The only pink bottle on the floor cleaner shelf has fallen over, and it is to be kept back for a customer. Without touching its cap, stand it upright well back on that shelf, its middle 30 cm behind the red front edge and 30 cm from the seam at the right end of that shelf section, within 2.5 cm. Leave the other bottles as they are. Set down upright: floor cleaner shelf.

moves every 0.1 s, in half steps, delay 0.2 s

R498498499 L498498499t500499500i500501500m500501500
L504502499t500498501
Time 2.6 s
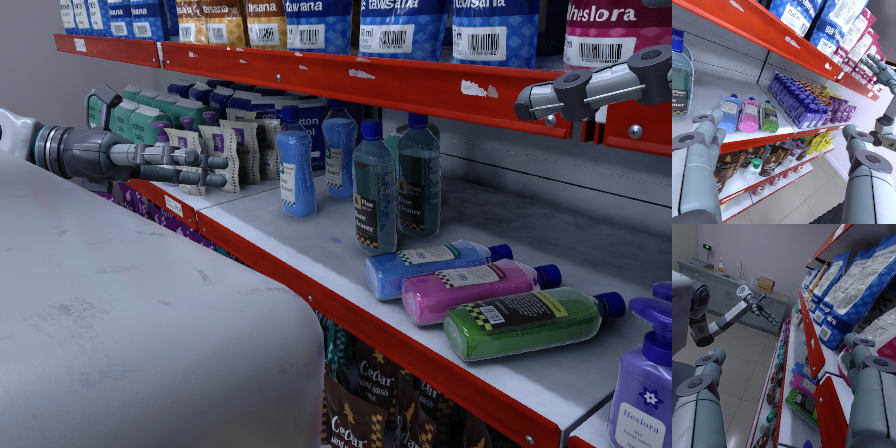C522 R541509331437516576567463564126t500425646i512574647m488574647e578571222 L461545403599514496502461408126t500575645i512426647m488426647e383614356

L515508500502500501500t500492503i500506502m500506502
L533518505506498505500t500498500i500503500m500503500
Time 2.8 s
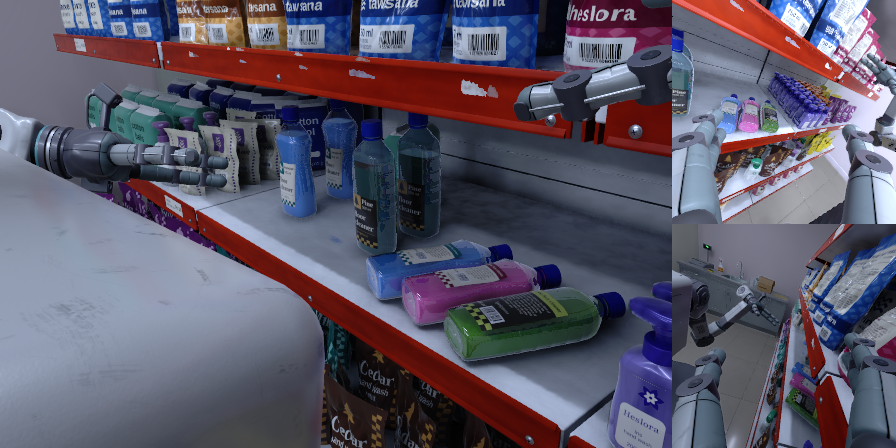C522 R541509331437516576567463564126t500425646i512574647m488574647e578571222 L461545403599514496502461408126t500575646i512427647m488427647e383614356

L551528510509498508500t500494499i500505500m500505500
L564536513510498512500t500492498i500508499m500508499
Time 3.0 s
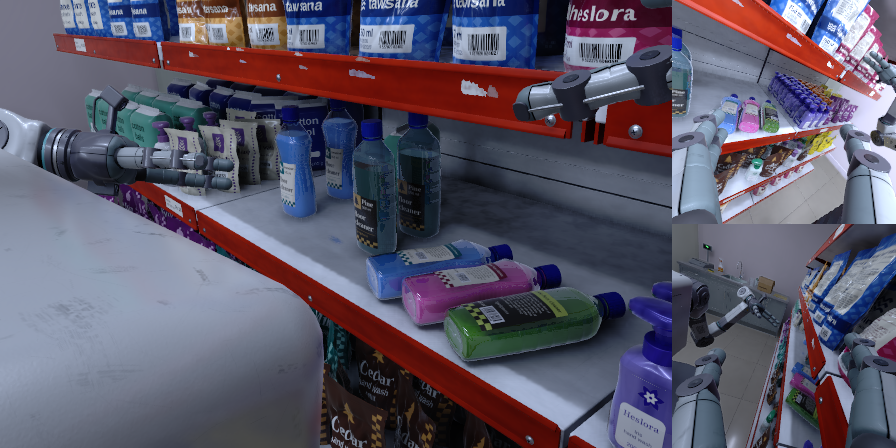C522 R541509331437516576567463564126t500425646i512574647m488574647e578571222 L464546403599515497503462408125t500571647i512429647m488429647e384614356

L570540513510498512500t500492500i500504500m500504500
L575542514512496513500t500493502i500506501m500506501
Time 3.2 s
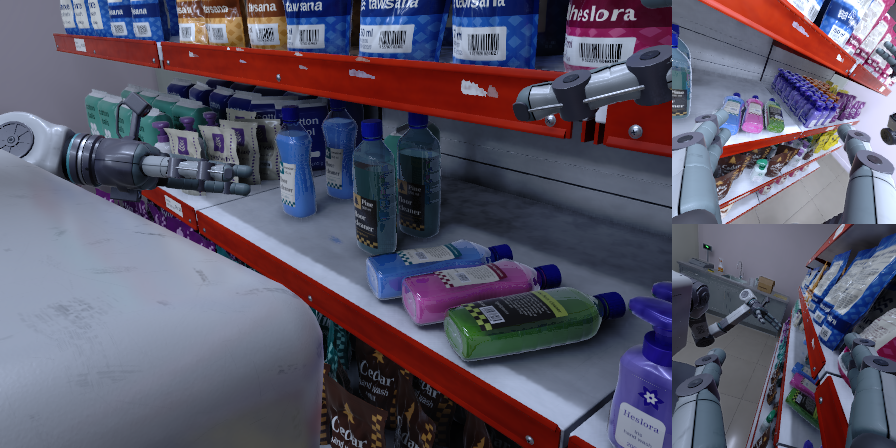C522 R541509331437516576567463564126t500425646i512574647m488574647e578571222 L470550404598519498505465406119t500568646i512432647m488432647e384614357

L575540514512496513500t500503500i500501500m500501500
L575538514510496514500t500499499i500507499m500507499e519494538
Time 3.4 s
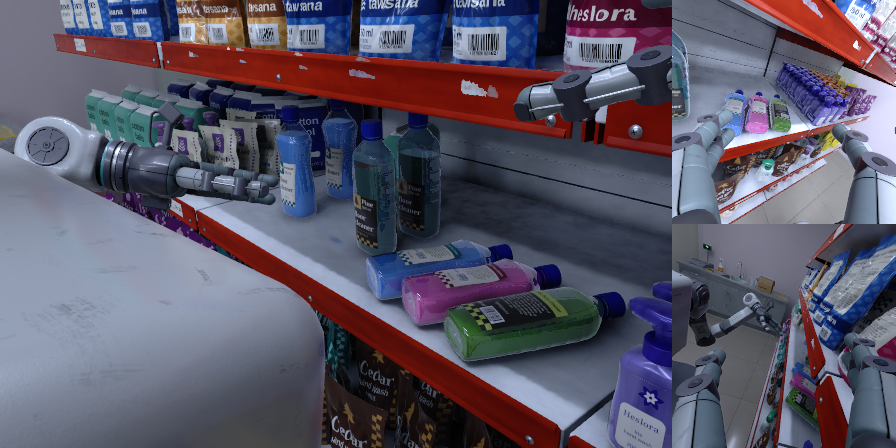C522 R541509331437516576567463564126t500425646i512574647m488574647e578571222 L479555406597524499507469405110t500563646i512436647m488436647e384614359

L575538516511496516500t500493498i500509499m500509499e525492545
L577536515511496516500t500490499i500510499m500510499e527490550
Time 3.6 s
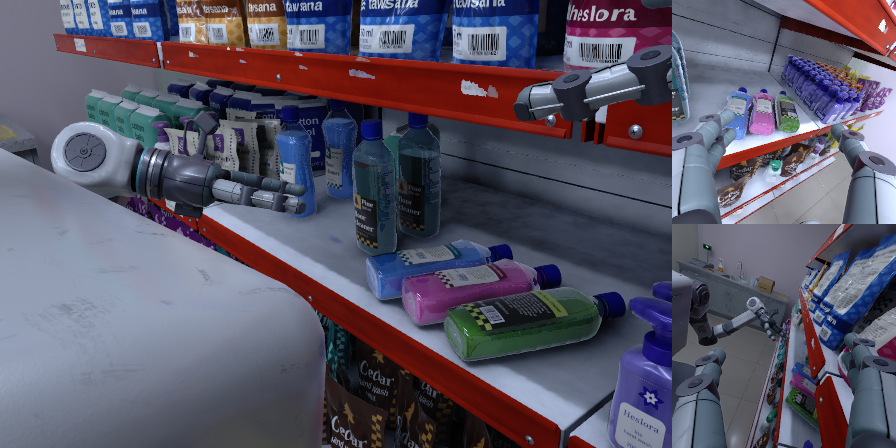C522 R541509331437516576567463564126t500425646i512574647m488574647e578571222 L487560408596529502510473404108t500563647i512438647m488438647e385613363

L579536515511496516500t500491500i500511500m500511500e532488553
L577534515511496516500t500493500i500505500m500505500e540488553
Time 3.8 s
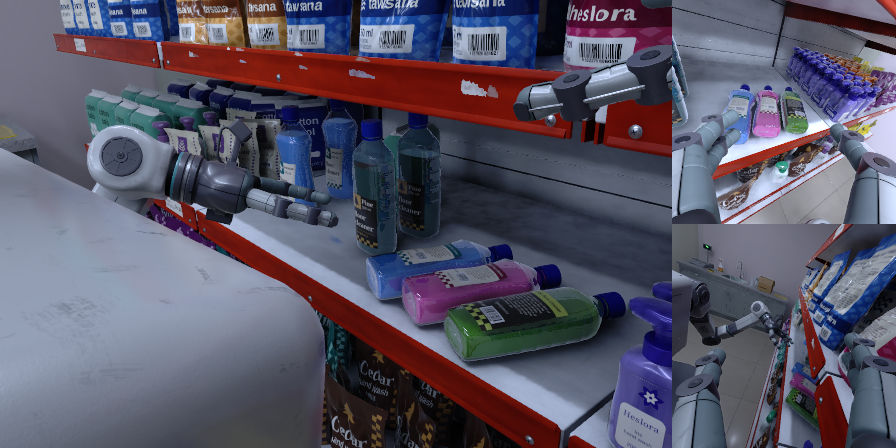C522 R541509331437516576567463564126t500425646i512574647m488574647e578571222 L496565410594535504512478403097t500558646i512444647m488444647e388612367

L579534515511496518500t500494500i500505500m500505500e549486553
L581532514511496518500t500498500e556484548
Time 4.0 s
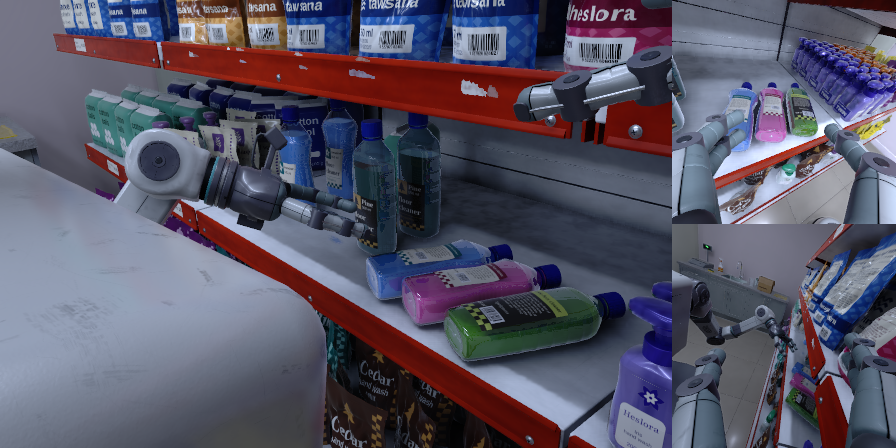C522 R541509331437516576567463564126t500425646i512574647m488574647e578571222 L504569412591540507515482403086t500553646i512450647m488450647e391611373

L581530514511496518500t500495501i500510500m500510500e563484544
L577528513511496518500t500501500i500503500m500503500e567486537
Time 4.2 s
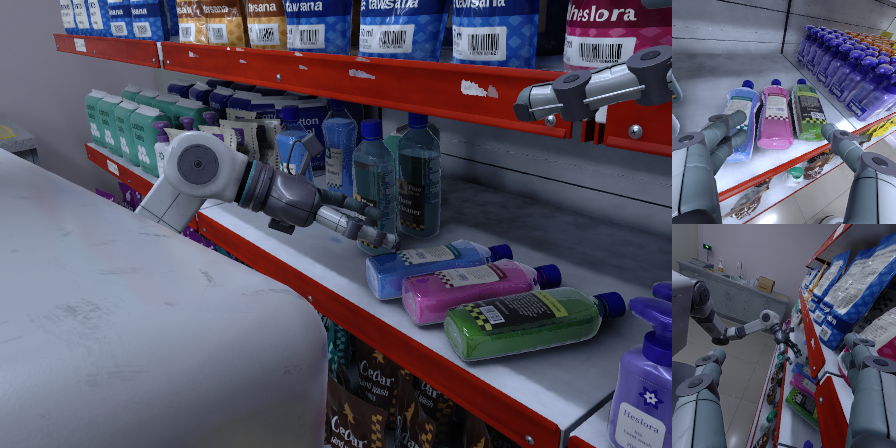C522 R541509331437516576567463564126t500425646i512574647m488574647e578571222 L513573414588546510517488402081t500550646i512452647m488452647e396610379

L574528512511496516500t500497499
L559520508508496512500t500498499i500501500m500501500
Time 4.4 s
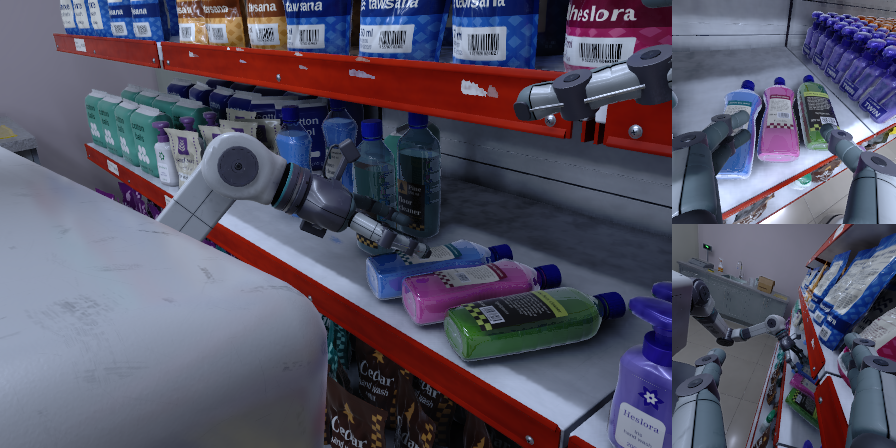C522 R541509331437516576567463564126t500425646i512574647m488574647e578571222 L522577415585551513519493402075t500548646i512456647m488456647e402608383

L537510504505496509500t500490500i500508500m500508500
L518504503t500499500i500499500m500499500
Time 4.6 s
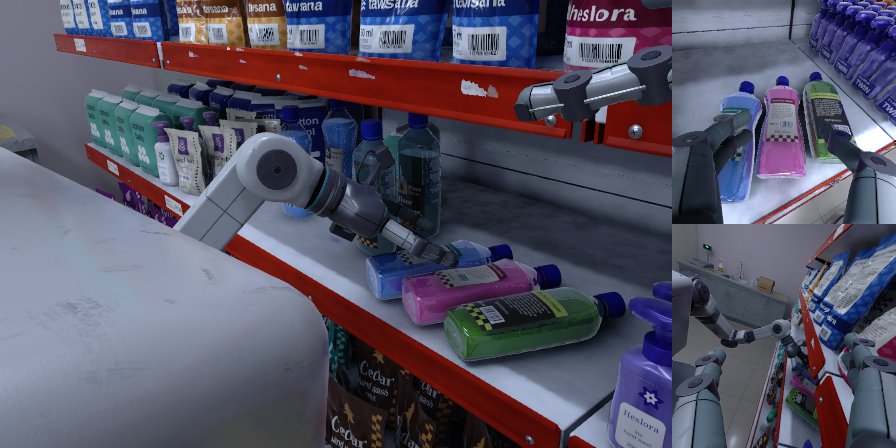C522 R541509331437516576567463564126t500425646i512574647m488574647e578571222 L530580417582555516521498402074t500548646i512457647m488457647e409606387

L504500501
Lt500503500
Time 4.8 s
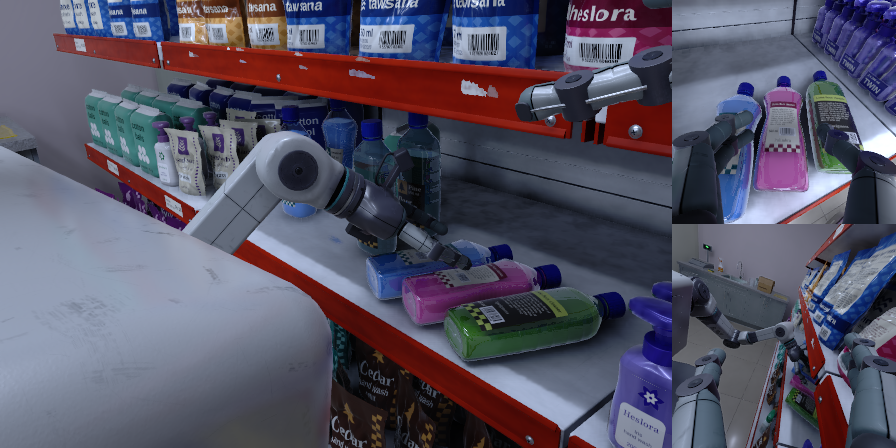C522 R541509331437516576567463564126t500425646i512574647m488574647e578571222 L534582418580558518522500402066t500543646i512460647m488460647e413605389

L498496499500500500500
hold
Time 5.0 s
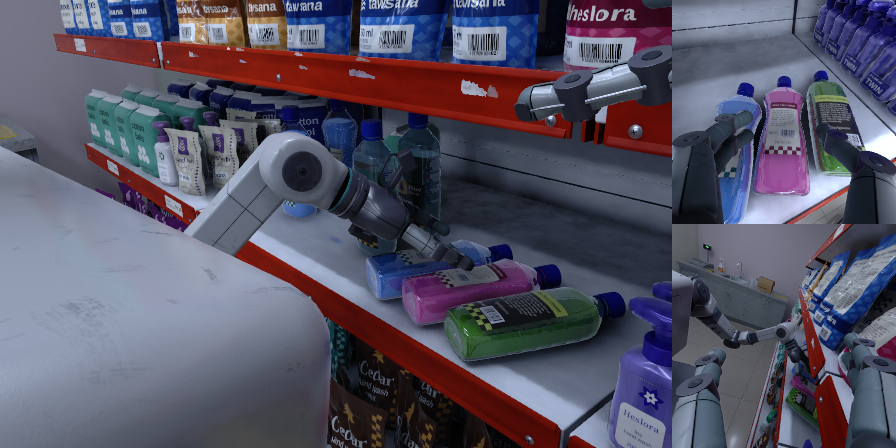C522 R541509331437516576567463564126t500425646i512574647m488574647e578571222 L534582418580558518522500402071t500545645i512457647m488457647e414605389

L504500501
L515504502t500499500
L530512504499498502500
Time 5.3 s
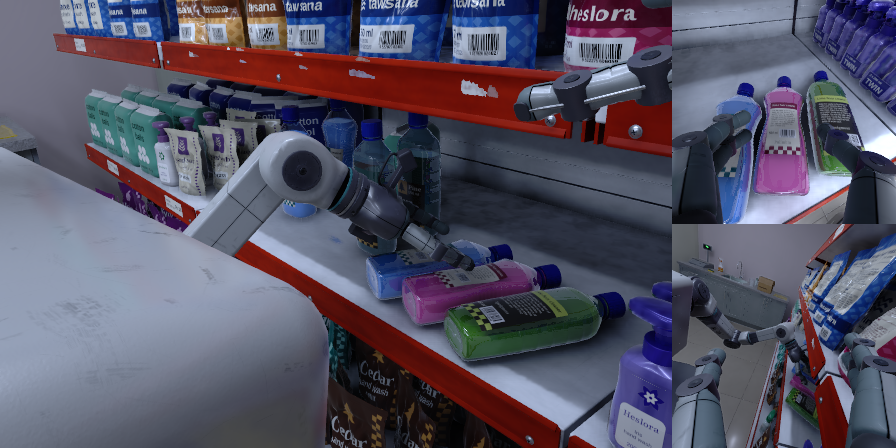C522 R541509331437516576567463564126t500425646i512574647m488574647e578571222 L534582418580558518522500403072t500546646i512456647m488456647e414605389

L546520509500498506500e547494503
L549526511500500508500e548494501
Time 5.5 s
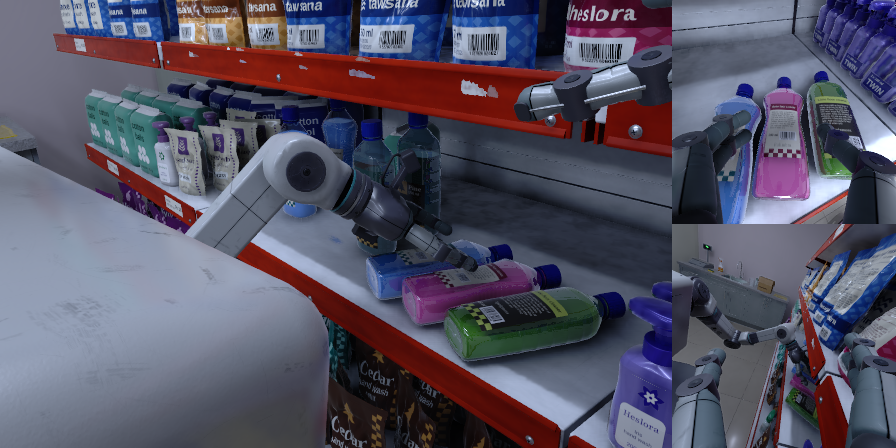C522 R541509331437516576567463564126t500425646i512574647m488574647e578571222 L536582418580558518522500402072t500546646i512456647m488456647e415605389

L542530509498500507500
L529532506498500507500
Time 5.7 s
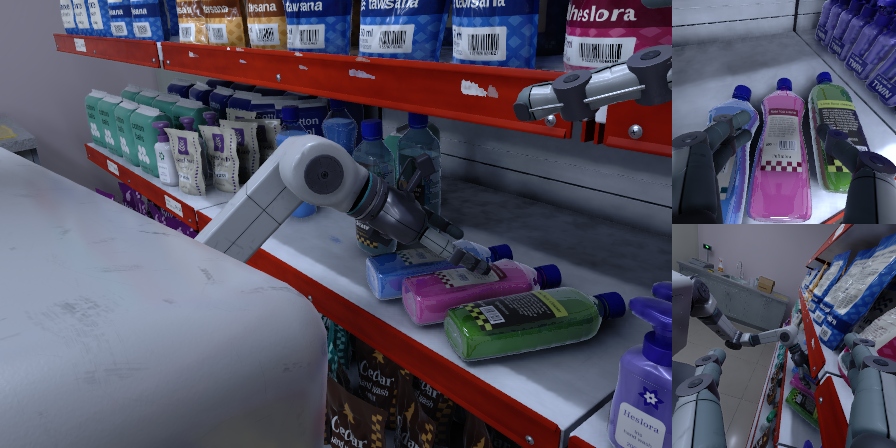C522 R541509331437516576567463564126t500425646i512574647m488574647e578571222 L542586419578560518523500403072t500545646i512456647m488456647e423604390

L516532504500500506500
L507532502499500504500
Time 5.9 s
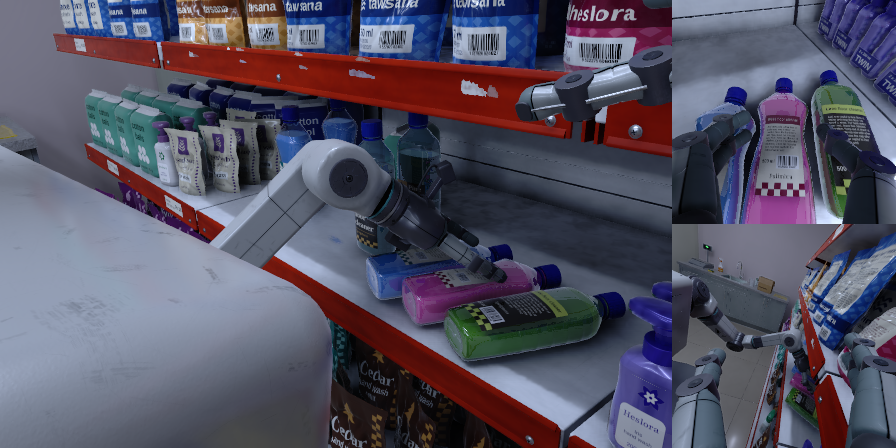C522 R541509331437516576567463564126t500425646i512574647m488574647e578571222 L546589420576562518523500403072t500545646i512456647m488456647e424603390

L503530503
L503534503499500502500
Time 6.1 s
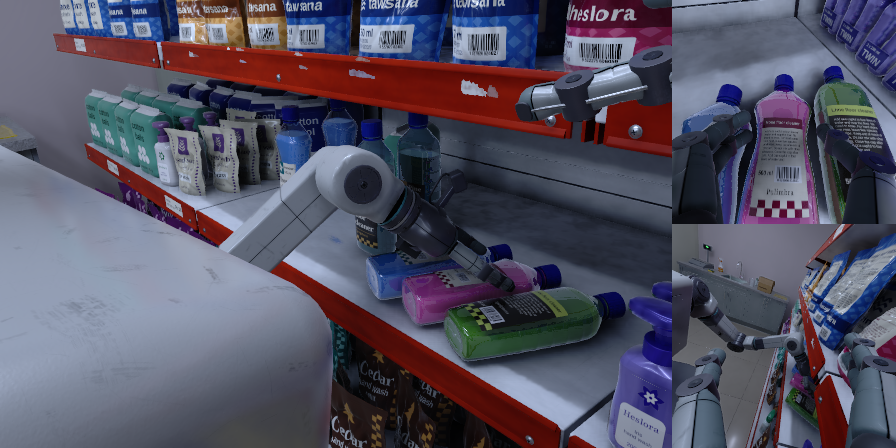C522 R541509331437516576567463564126t500425646i512574647m488574647e578571222 L548592420575564518523500403071t500545646i512456647m488458646e426603390

L504542505497500503500t500502500
L504530505t500504500m500496500e501510487
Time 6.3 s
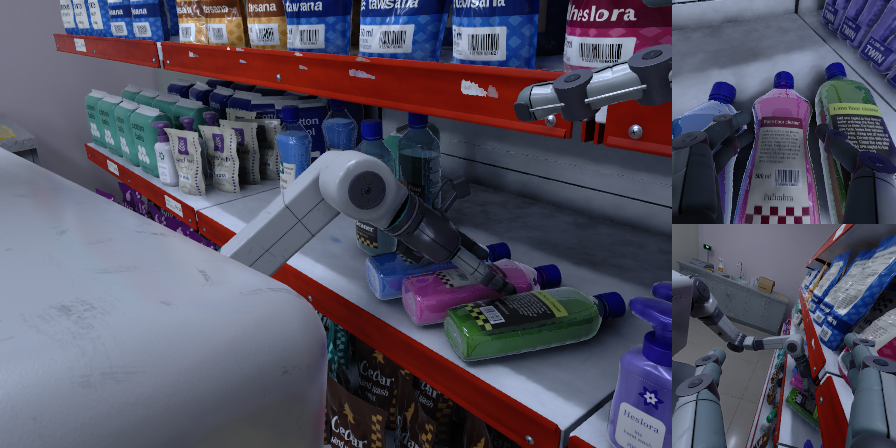C522 R541509330437516576567463564126t500425646i512574647m488574647e578571222 L549594420575564518523501403069t500543645i512456647m488458646e426603390

L499512498t500505500
L497506497
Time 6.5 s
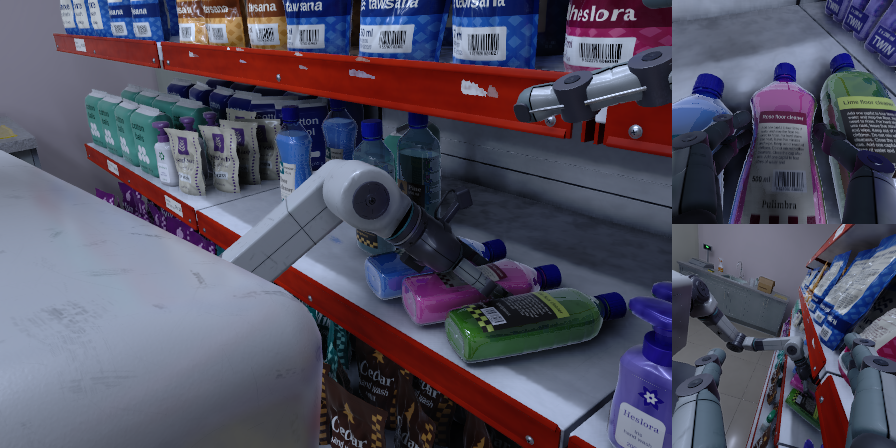C522 R541509331437516576567463564126t500425646i512574647m488574647e578571222 L549599421573566518523501403069t500543645i512456647m488458647e426604388

Lt500503500m500498500
hold
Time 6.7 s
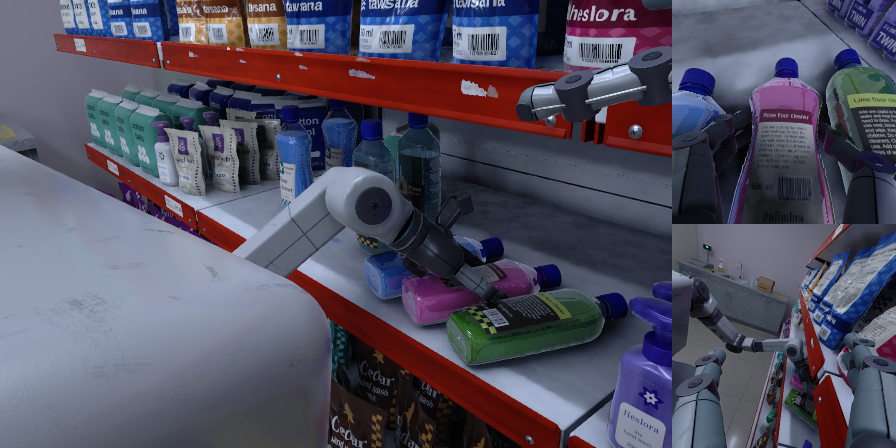C522 R541509331436516576567463564126t500425646i512574647m488574647e578571222 L550600421573566517523500403071t500544645i512456647m488456647e426604388

Lm500500501
Lm500501500
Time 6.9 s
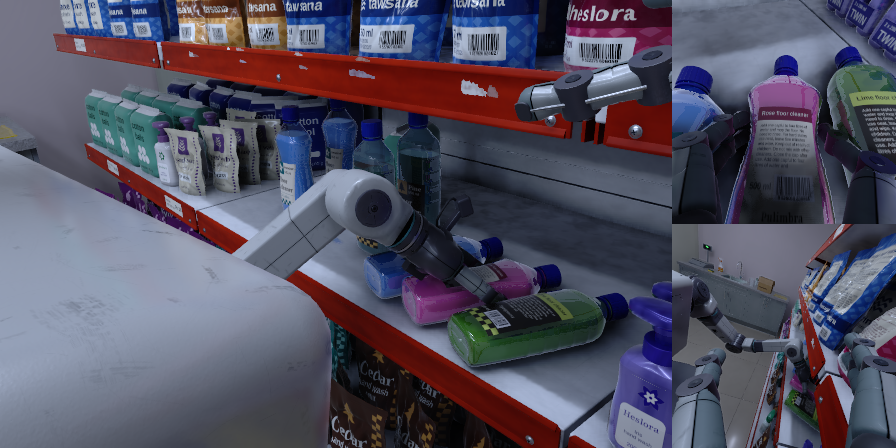C522 R541509330437516576567463564126t500425646i512574647m488574647e578571222 L550601421573566517523500403073t500546646i512456647m488455646e425605388

hold
L498496499t500499500m500502500
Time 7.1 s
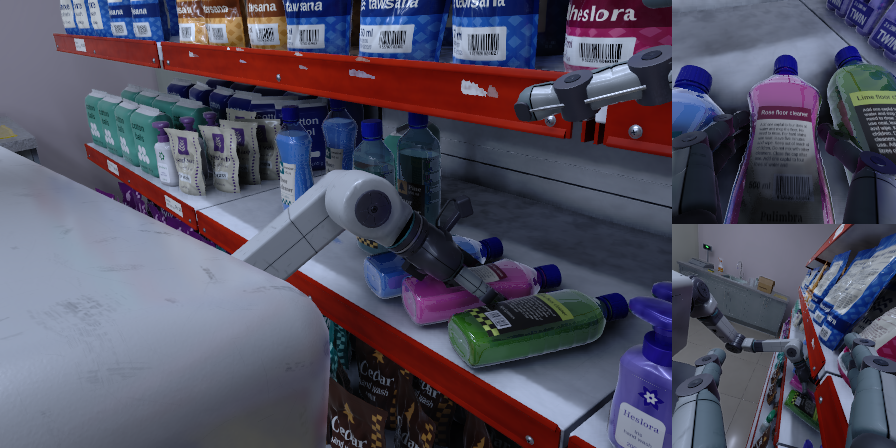C522 R541509331437516576567463564126t500425646i512574647m488574647e578571222 L550601421574566517523500403074t500547646i512456647m488454647e425605388

L496494499m500501500
L496494499t500498500
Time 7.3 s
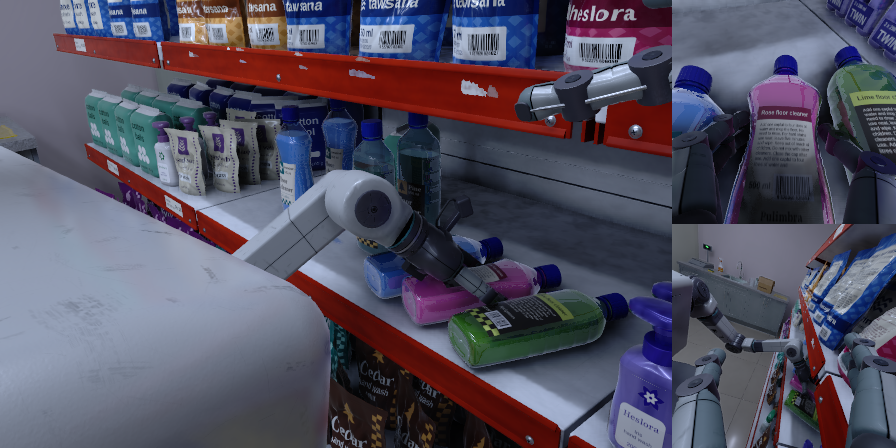C522 R541509331437516576567463564126t500425646i512574647m488574647e578571222 L550601421574565517523500403074t500547645i512456647m488455647e425605388

L496494499t500499500
hold
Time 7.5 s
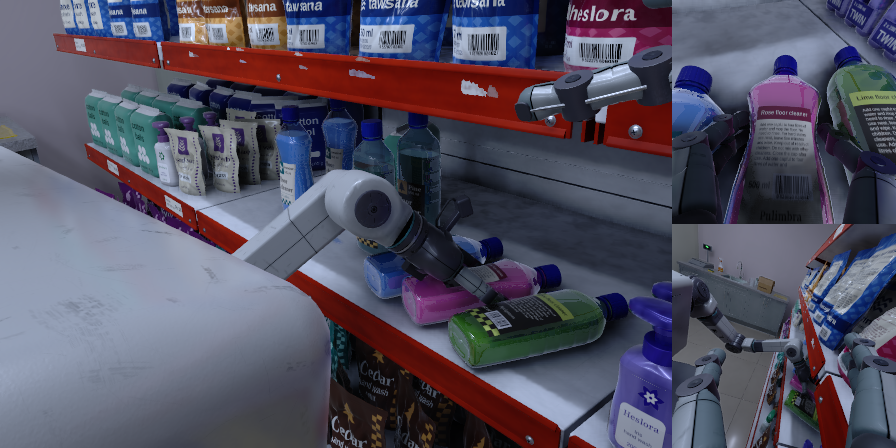C522 R541509331437516576567463564126t500425646i512574647m488574647e578571222 L549601421574565517523500403073t500546646i512456647m488456647e425605388

hold
L498494499
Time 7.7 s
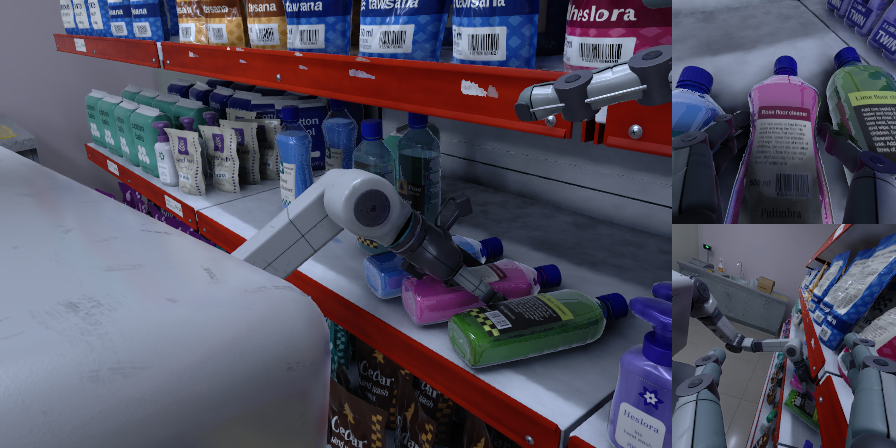C522 R541509331437516576567463564126t500425646i512574647m488574647e578571222 L549600421574565517523500403072t500545646i512456647m488456647e425605388

L498492499t500497500i500503500m500503500
Lt500495500i500505500m500505500
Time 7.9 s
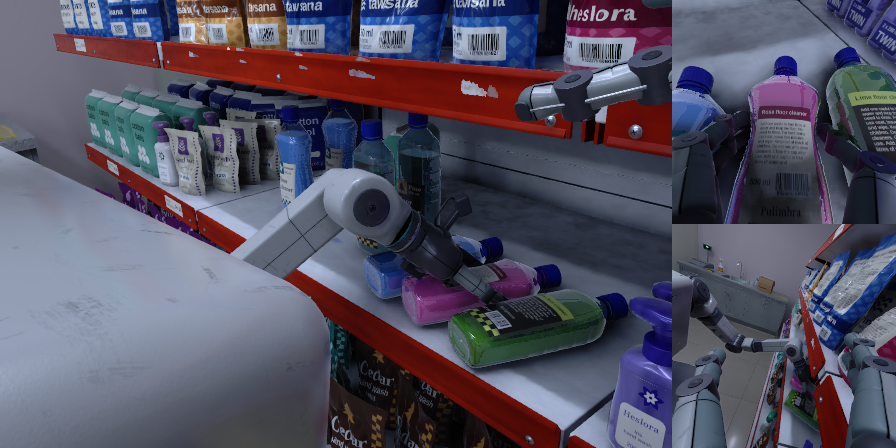C522 R541509331437516576567463564126t500425646i512574647m488574647e578571222 L549600421574565517523500403072t500545646i512456647m488456647e425605388

Lm500505500
Lt500495500i500499500m500505500
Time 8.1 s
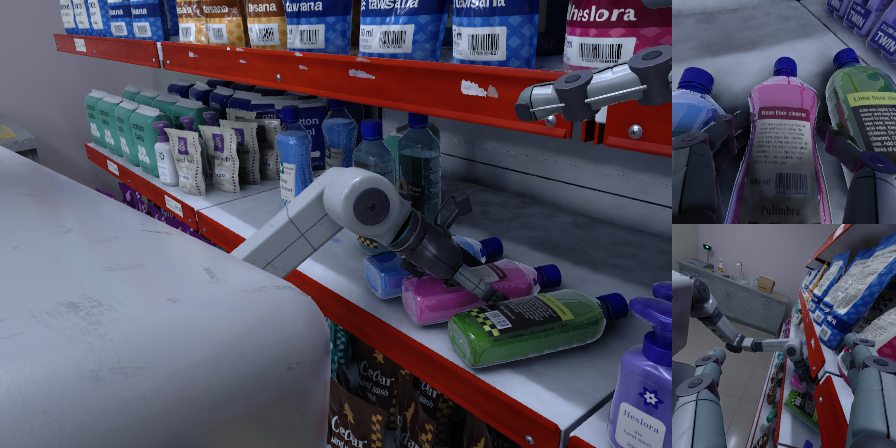C522 R541509331437516576567463564126t500425646i512574647m488574647e578571222 L549600421574565517523500403072t500545646i512456647m488456647e425604388

L499496498t500495500i500499500m500505500
Lt500501500m500505500
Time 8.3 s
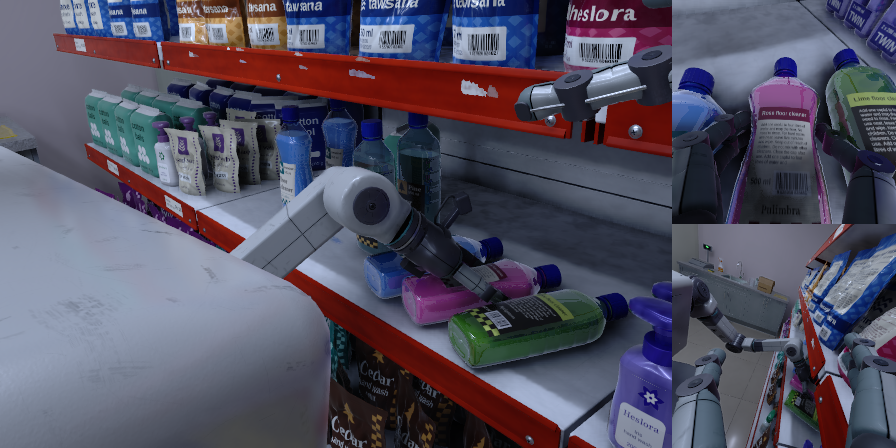C522 R541509331437516576567463564126t500425646i512574647m488574647e578571222 L549600421574565517523500403066t500542646i512457647m488460647e425604388

Lt500498500i500503500m500502500
Lt500491499i500508500m500507499
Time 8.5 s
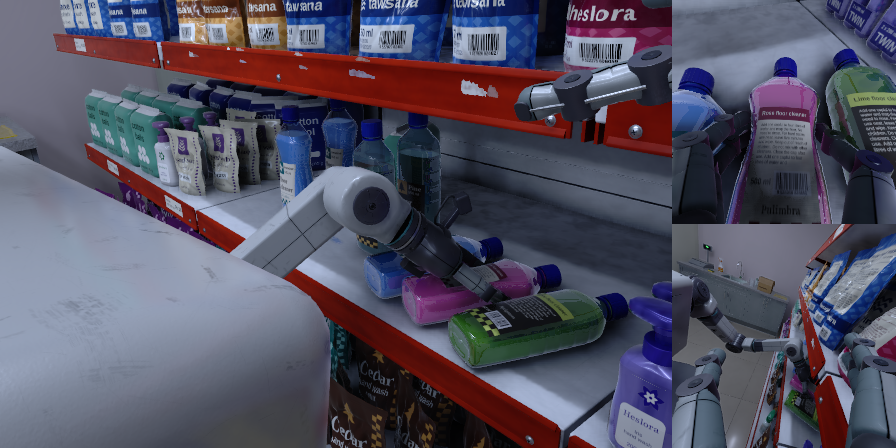C522 R541509331437516576567463564126t500425646i512574647m488574647e578571222 L549599421574565517523500403064t500540646i512456647m488461647e425604388

Lt500484497i500512499m500511498
Lt500482497i500513499m500513498
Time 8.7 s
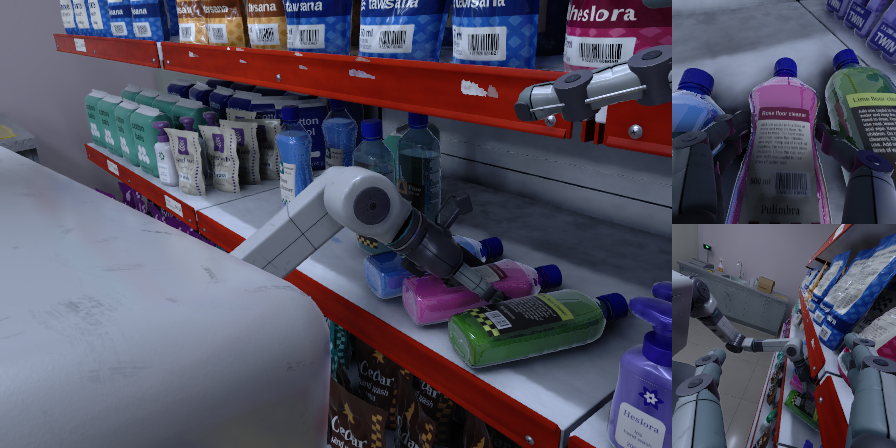C522 R541509331437516576567463564126t500425646i512574647m488574647e578571222 L549599421574565517523500403064t500541646i512456647m488462647e425604388

Lt500482497i500514499m500514498
Li500515499m500515498
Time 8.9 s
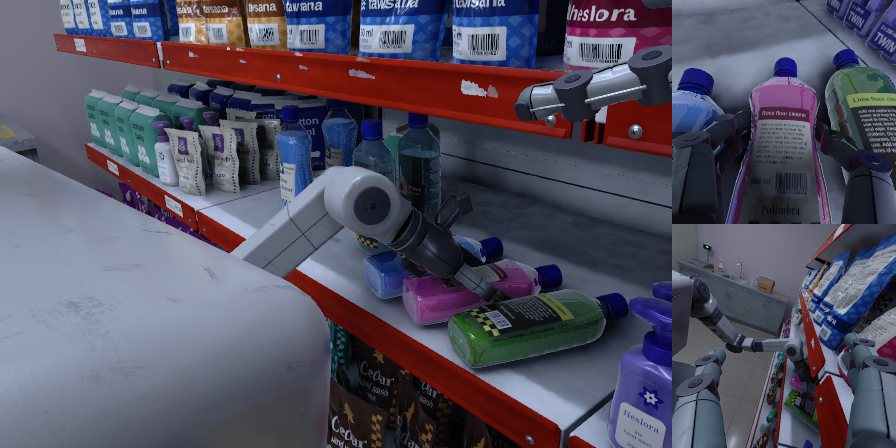C522 R541509331437516576567463564126t500425646i512574647m488574647e578571222 L549599421574565517523500403061t500539645i512458647m488463647e425604388

hold
L496492501501500498500i500514498
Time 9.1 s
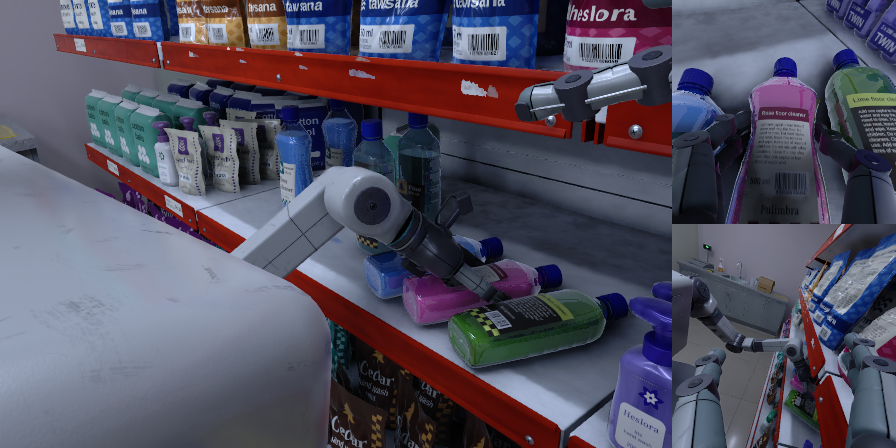C522 R541509331437516576567463564126t500425646i512574647m488574647e578571222 L549600421574565517523500403060t500538645i512458647m488463647e425604388

L498488501501500496500
L498476499502500491500
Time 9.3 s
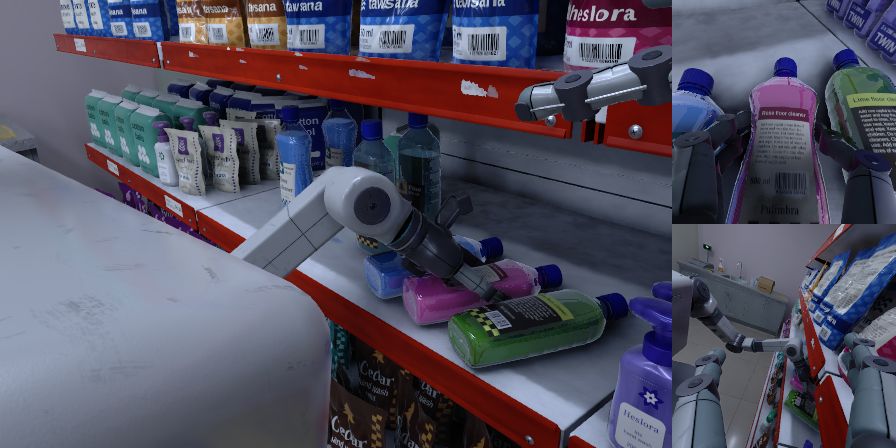C522 R541509331437516576567463564126t500425646i512574647m488574647e578571222 L549599421574565517523500403059t500538645i512459647m488464647e425604388

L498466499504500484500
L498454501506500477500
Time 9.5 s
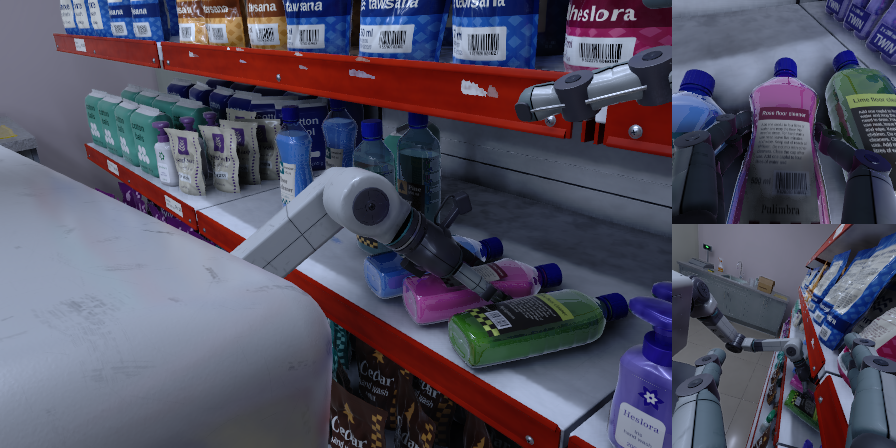C522 R541509331437516576567463564126t500425646i512574647m488574647e578571222 L549599421574564518523500403059t500538646i512459647m488464647e425605388

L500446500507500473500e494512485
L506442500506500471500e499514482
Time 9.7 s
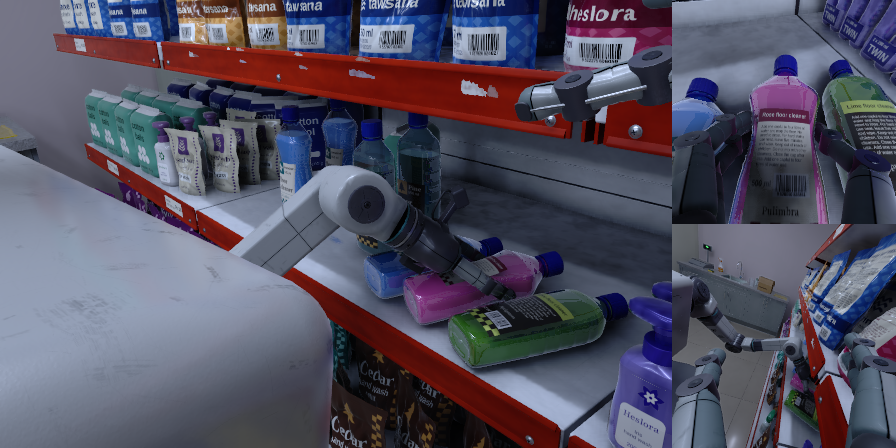C522 R541509331436516576567463564126t500425646i512574647m488574647e578571222 L550595421579558519523500403059t500538646i512459646m488464647e423606387

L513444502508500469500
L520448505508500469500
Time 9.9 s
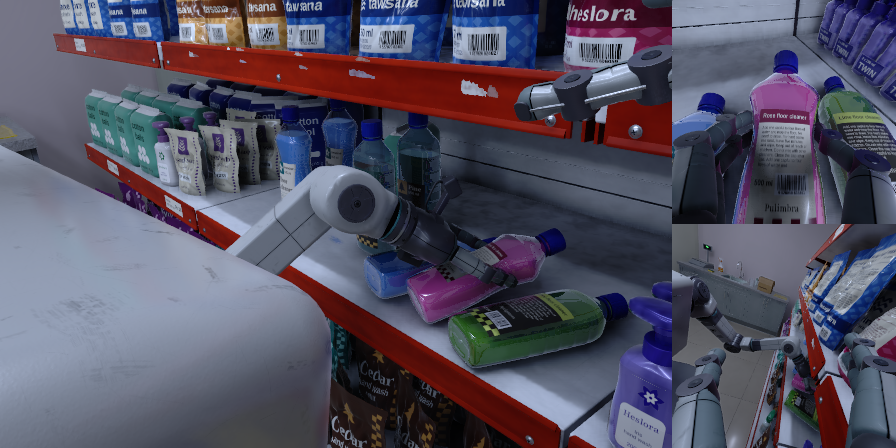C522 R541509331437516576567463564126t500425646i512574647m488574647e578571222 L550590421583552520523500403059t500538646i512460646m488464647e422606386

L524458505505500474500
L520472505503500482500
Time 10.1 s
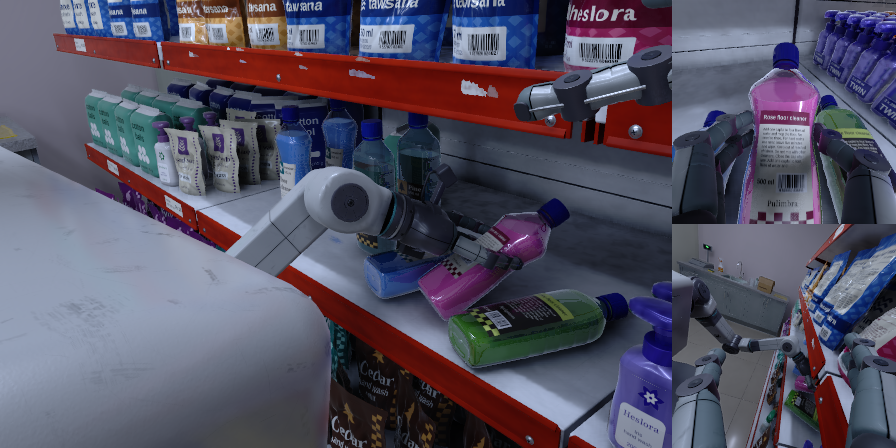C522 R541509331437516576567463564126t500425646i512574647m488574647e578571222 L552584421589541521523500403058t500538646i512460646m488464647e422608384

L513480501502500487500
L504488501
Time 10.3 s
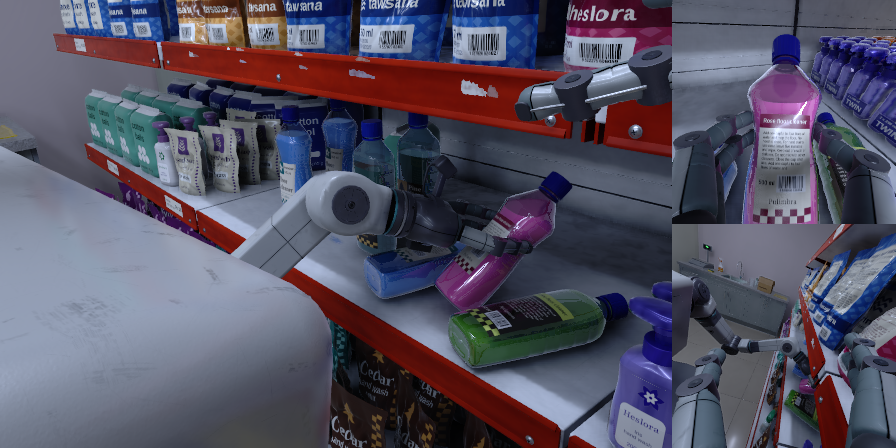C522 R541509331437516576567463564126t500425646i512574647m488574647e578571222 L556579423593530522523500403058t500538646i512460646m488464647e424608383

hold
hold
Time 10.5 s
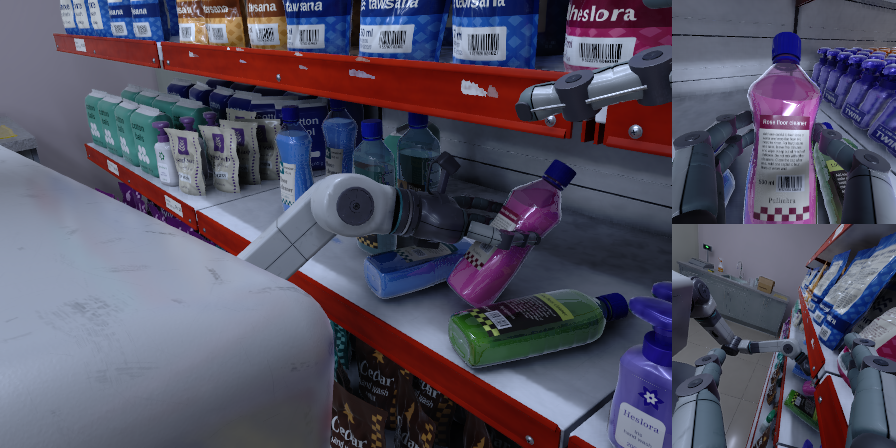C522 R541509331437516576567463564126t500425646i512574647m488574647e578571222 L557578423594527522523500403058t500538646i512460646m488464647e424609382

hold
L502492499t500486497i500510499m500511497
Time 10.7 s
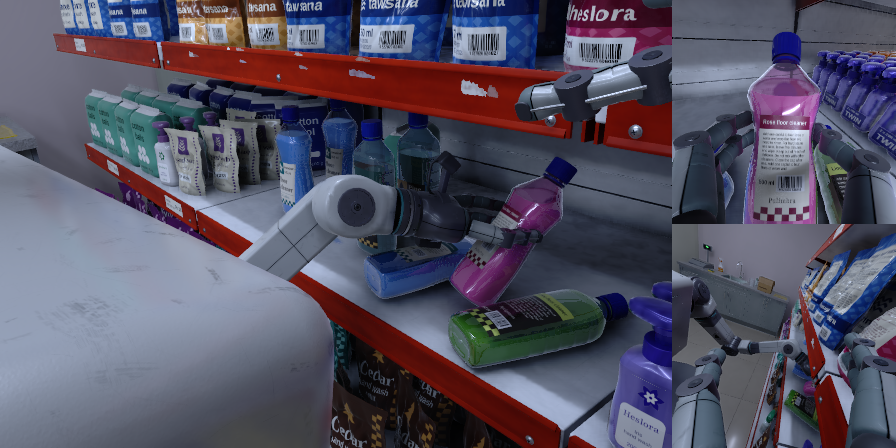C522 R541509331437516576567463564126t500425646i512574647m488574647e578571222 L557578423594526522523500403058t500538646i512460646m488464647e424608382

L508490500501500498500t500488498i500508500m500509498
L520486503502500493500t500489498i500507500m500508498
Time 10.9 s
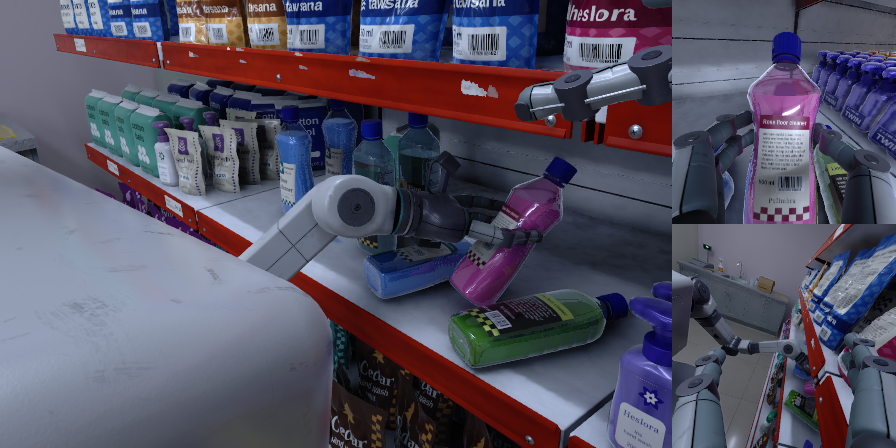C522 R541509331437516576567463564126t500425646i512574647m488574647e578571222 L557578423594526522523500403058t500538646i512460646m488464647e424609382

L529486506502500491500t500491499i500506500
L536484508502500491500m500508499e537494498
